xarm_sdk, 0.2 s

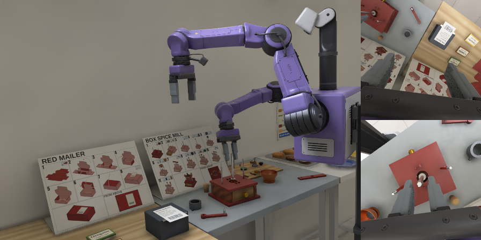R 427 88 179, -25 23 -94, 65 76 1, 28. L 467 356 466, 0 0 -100, 0 100 0, 94. Base. Camera -265 1341 568, 60 -79 -15, -80 -60 -7
right.set_servo_cartesian([427.1, 88.1, 178.6, 179.5, -20.0, 139.4])
right.set_gripper_position(250)
left.set_servo_cartesian([466.9, 355.7, 466.3, -180.0, 0.0, 180.0])
left.set_gripper_position(850)
base.move(0.0, 0.0, 0.0)

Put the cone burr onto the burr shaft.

right.set_servo_cartesian([428.2, 86.4, 240.1, 180.0, -20.1, 139.0])
left.set_servo_cartesian([467.1, 355.7, 466.3, -180.0, 0.1, 180.0])
base.move(0.1, 0.0, 0.0)
